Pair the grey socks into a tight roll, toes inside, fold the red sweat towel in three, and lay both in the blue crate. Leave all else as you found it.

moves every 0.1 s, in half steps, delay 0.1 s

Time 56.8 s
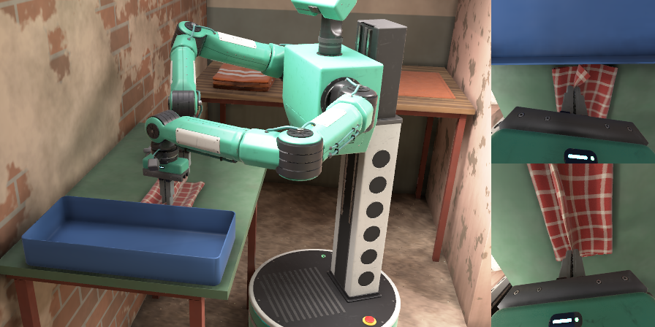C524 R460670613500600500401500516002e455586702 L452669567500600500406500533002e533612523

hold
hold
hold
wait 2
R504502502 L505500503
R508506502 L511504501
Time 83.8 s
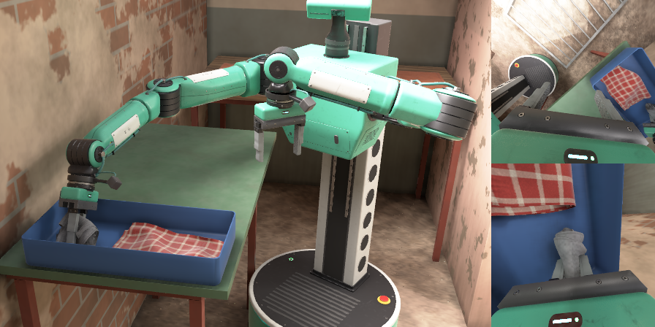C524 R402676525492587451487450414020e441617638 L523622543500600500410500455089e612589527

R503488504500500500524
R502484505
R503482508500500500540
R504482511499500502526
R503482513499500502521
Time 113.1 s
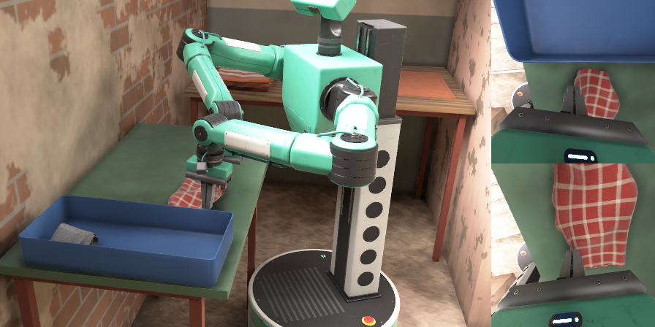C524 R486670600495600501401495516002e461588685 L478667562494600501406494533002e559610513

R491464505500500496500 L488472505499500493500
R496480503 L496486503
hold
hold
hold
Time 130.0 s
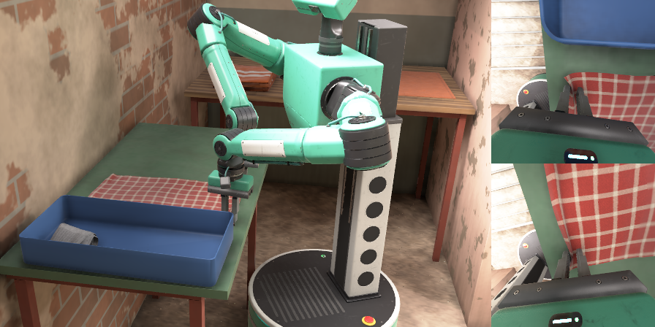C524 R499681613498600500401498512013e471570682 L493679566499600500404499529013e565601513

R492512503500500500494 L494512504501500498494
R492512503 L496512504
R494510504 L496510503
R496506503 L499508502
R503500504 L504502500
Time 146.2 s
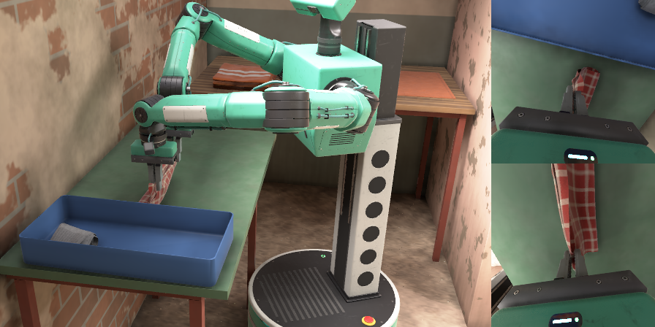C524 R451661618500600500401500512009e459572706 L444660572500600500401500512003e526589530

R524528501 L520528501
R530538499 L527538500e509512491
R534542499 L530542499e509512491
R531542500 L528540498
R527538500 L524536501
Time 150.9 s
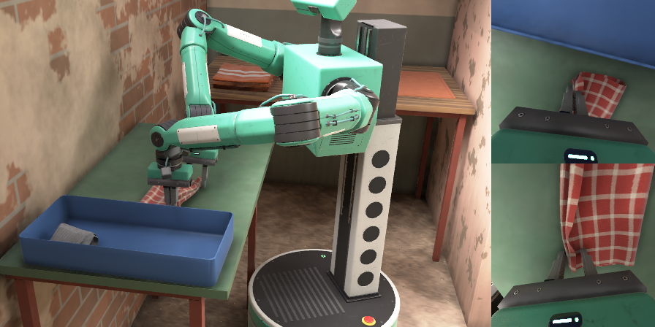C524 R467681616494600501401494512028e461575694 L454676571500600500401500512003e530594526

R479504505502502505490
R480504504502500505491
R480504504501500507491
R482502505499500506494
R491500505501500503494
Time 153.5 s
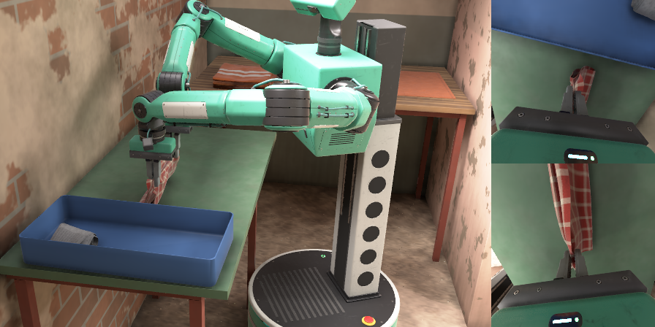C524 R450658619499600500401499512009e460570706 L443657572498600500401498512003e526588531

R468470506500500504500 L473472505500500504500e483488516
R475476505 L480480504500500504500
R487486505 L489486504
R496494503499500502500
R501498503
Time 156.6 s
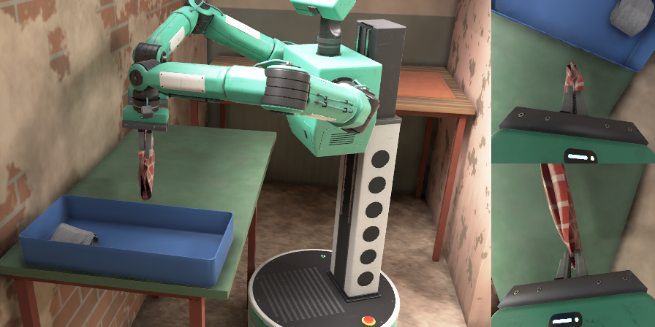C524 R430638620492600498402492483009e460567710 L437637575491600498401491495003e525579535

R444454506499456506500 L513454529497456505500
R446456505498456508500 L511456528497458505500
R460466505497466505500 L509466522498466504500
R473476505498476504500 L508474515499476502500e500478513
R487488503 L505488507499488502500
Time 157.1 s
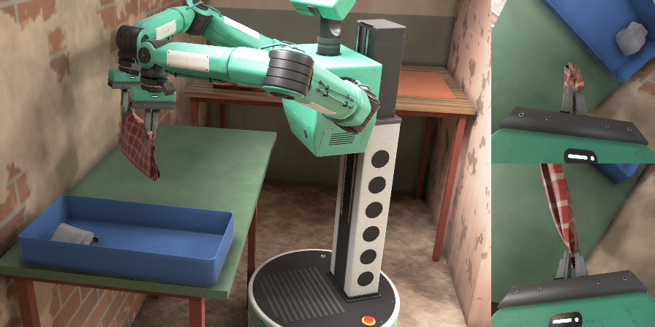C524 R417628621489599493414487450009e459569712 L440626581489599493409487461003e527571538

R497494501499496502500
L502500501500500500500
L501498503
hold
hold
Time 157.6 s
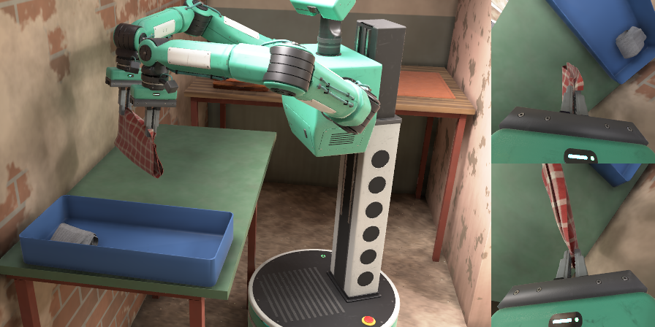C524 R416627621488599492416486447009e458569712 L440626582488599492410486458003e527569539

B500500501
B500500507
B500500519
B500500534
B500500546
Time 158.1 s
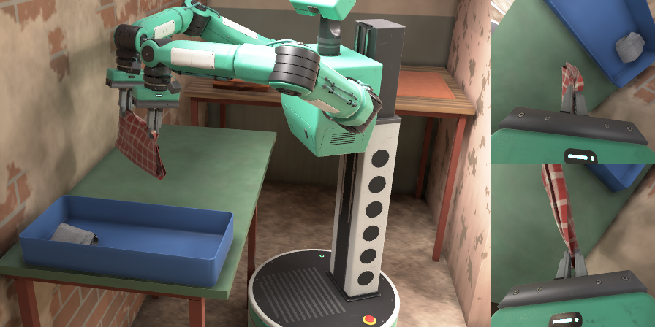C524 R417627616489599492418486444009e458569709 L443625577489599492412486455003e530569538

B500500557
B500500565
B500500573
B500500577
B500500578
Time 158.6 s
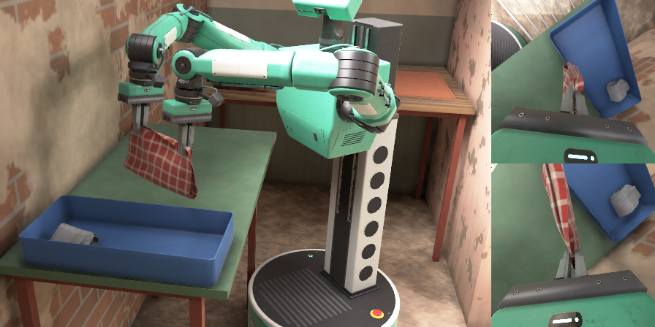C524 R435627580491599490433486427009e453569683 L469626549491599490424486436003e560569530

B500500578
B500500575
B500500570
B500500562
B500500551
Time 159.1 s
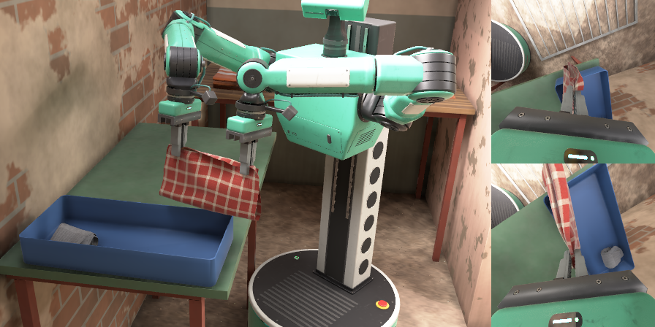C524 R466627545494599488455486412009e456569648 L507626524494599488444486418003e600569531

B500500539
B500500526
B500500513
hold
hold
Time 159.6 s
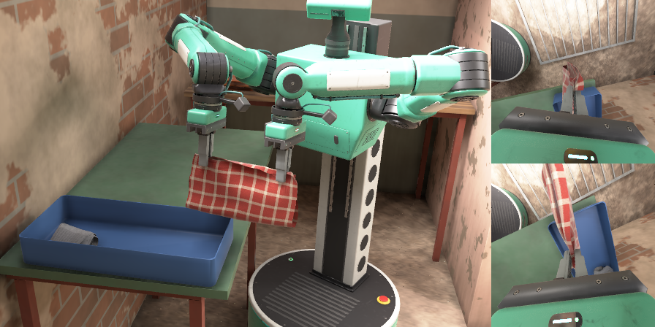C524 R480627534495599487464486408008e461569633 L524625517495599487453486413003e619569535

L501498503
hold
hold
hold
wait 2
R485498499497498501500 L486498502497498501500
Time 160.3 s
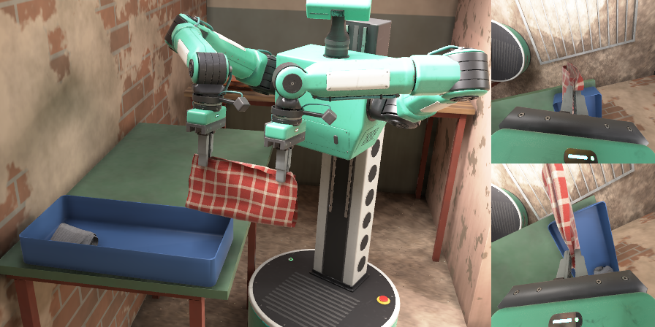C524 R480627534495599487464486408008e461569633 L523626517495599487453486413003e619569534

R465500494496496500500 L468498502496496500500
R438500489493494501500 L442500500493494501500
R416502485490492502500 L420500498490490502500
R406502482489490504500 L411500498489488504500
R404502482487490505500 L410500498488488505500
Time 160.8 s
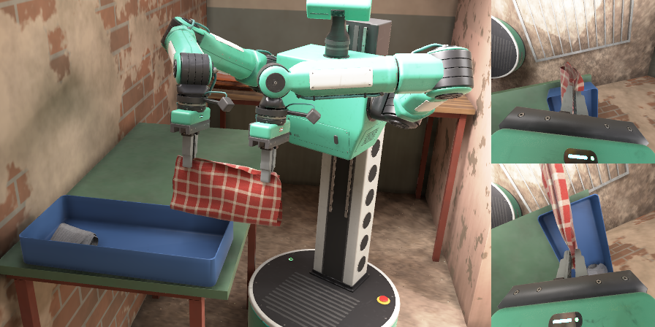C524 R469627532495598482468482407008e457572635 L513626517495598482457482412003e608568536

R407500481487490505500 L412500497487490505500
R410498480489490504500 L414500498487490503500
R407500481489488504500 L412500497487488503500
R408504479487488505500 L413502495487488503500
R419510478487492505490 L424508491488492505500
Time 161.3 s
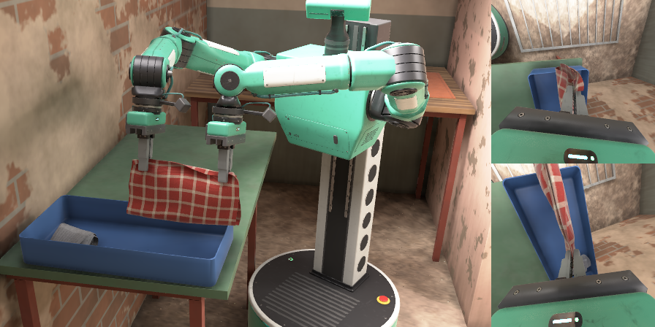C524 R444628527494596472478472407004e451579636 L489626516495596472467472410003e585568541

R437516473489494504500 L441518484489494504500
R464532464489496504500 L468532471489496504500
R483544458489498504500 L486546462487498503500
R493552456489500504500 L495552455487500503500
R495552460490500502500 L496554458490500502500
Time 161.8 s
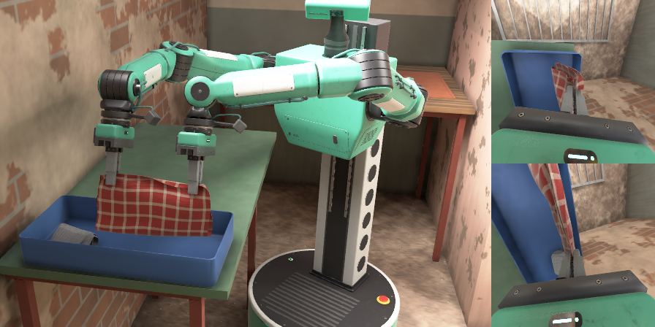C524 R429635519494593463484462409003e452589631 L475633511494593463472462412003e571574545

R497554474493500501500 L499556470493500501500e487530496
R499556488 L501558489
R501558512500500500500 L504556511502500501500
R505556527504500500500 L507556526507500499500
R505554538510500498500e484512514 L509554536510500498500
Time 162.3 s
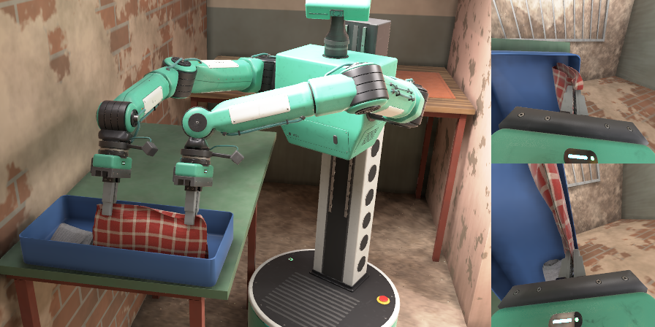C524 R428651513493591459484458410003e453598627 L474648505493591459473459413003e569580543

R507554544514500498500 L508552542513500497500
R508550546516500499500 L508552546516500499500
R507548548519500498500 L510550547519500498500
R507546548524500496500 L510546547524500496500
R509544549529500496500 L510544547527500495500
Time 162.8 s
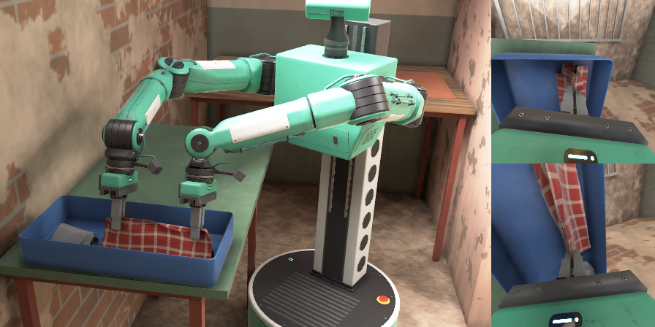C524 R430665523495595470484470406003e448600632 L476663515495595470472470409003e569586541

R510540547529500496500 L510540547529500496500
R510536547529500496500 L511536546529498496500
R507528544524500496500 L510530543524498496500
R507524539520500496500 L507522539518500495500
R505516531513500497500 L505514529513500497500
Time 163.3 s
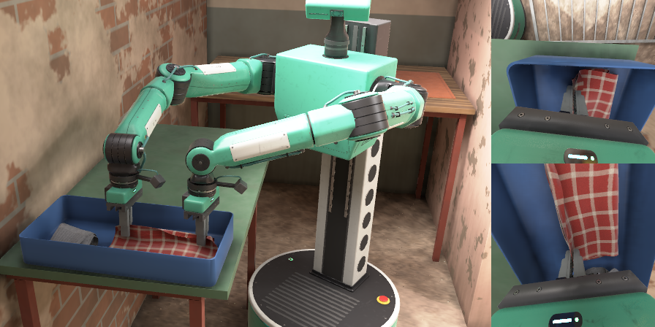C524 R432675535499600493483493402003e449604630 L478673527498600494472493404003e569595538

R505508522507500499500 L504508520507500499500
R503502513 L504504511
hold
R501498503
hold
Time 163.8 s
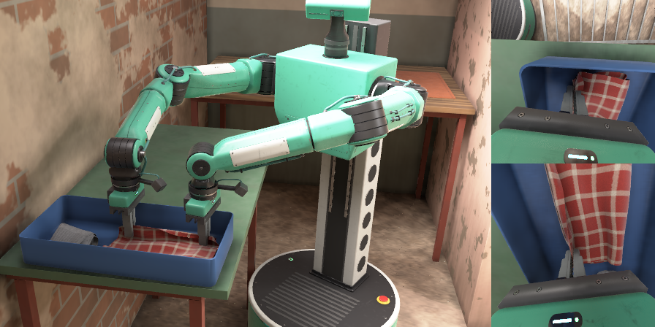C524 R433678539500600499483499401003e448605631 L479676531500600499471499404003e569597538

R501498503502500501519 L502498501500500500518
R501496503 L503496504
R502494505500500500540 L504494506500500500536
R504492506500500500522
R503492508 L502492505
R504490506 L502488505
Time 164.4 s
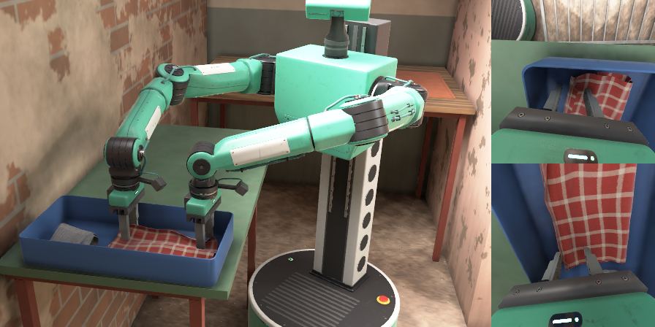C524 R433677540500600500483500402044e448604631 L479675532500600500471500404043e570597538

R503482504 L501482503
R502466501 L502468501
R502450501500500500504 L502450501500500500504
R503434504 L502434501
R504422506498500499508 L501424503500500500509
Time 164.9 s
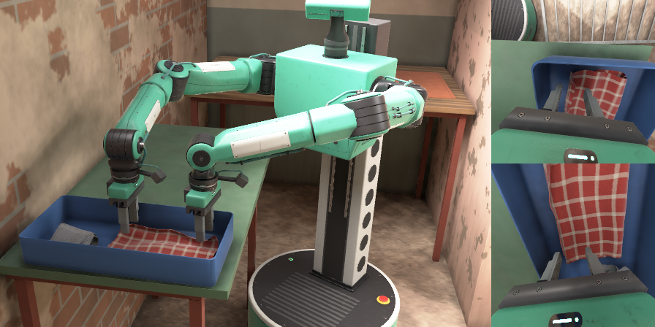C524 R433671540500600500483500401048e448601632 L479669532500600500471500404047e570593538

R503418513498502499500 L508418506500504500500
R503418526500506500514 L516418512500508500514
R503422544500510500500 L528422520500514500500
R504424560500514500514e473444554 L535426529500520500514
R504430569500516500500 L541432534501524498500
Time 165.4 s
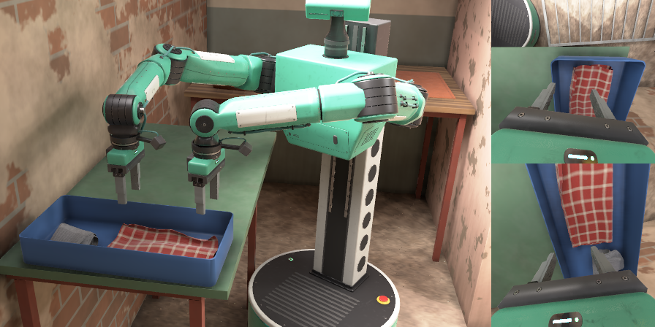C524 R433651545500600500479500402070e445589638 L482649534500600500466500406070e575583539

R506432570500516500506 L543436535501526498506
R505446558501514498500 L535448529500522500500
R502462541501510498500 L524464519500514500500
R502480523 L515480510500508500500
hold
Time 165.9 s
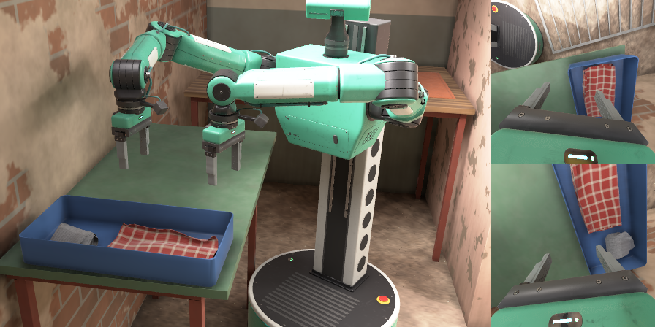C524 R434636559500600499467499405090e439578654 L491635541500600499449499414090e584575538

hold
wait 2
L501498503
L502498501
R504498500 L504498500
L504498500
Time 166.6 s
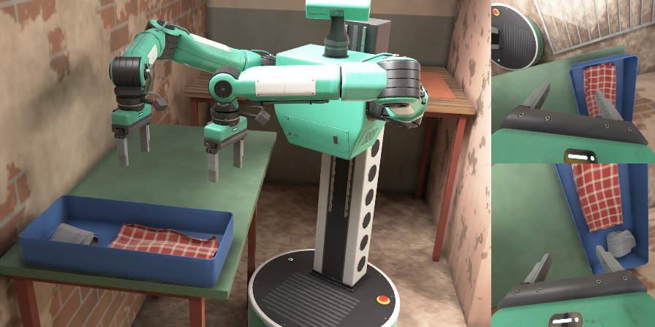C524 R434635561500600500466500406090e438577655 L492634542500600499447499415090e585574538

hold
hold
hold
hold
hold
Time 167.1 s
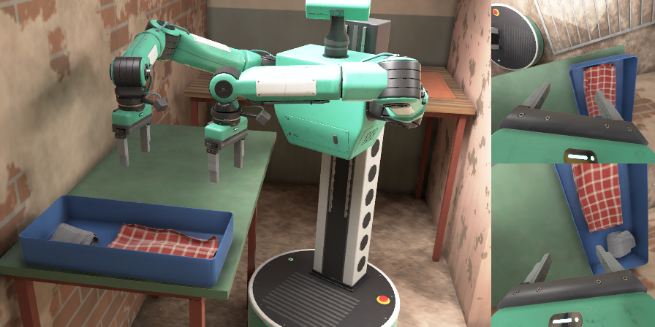C524 R435635561500600500466500406090e438577655 L492634542500600499447499415090e585574538

hold
hold
hold
hold
hold
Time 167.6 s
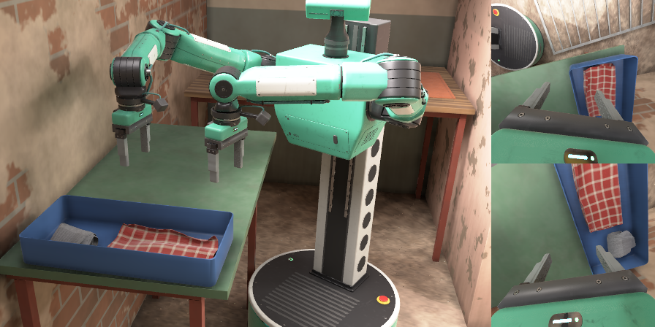C524 R435635561500600500466500406090e438577655 L492634542500600499447499415090e585574538

done
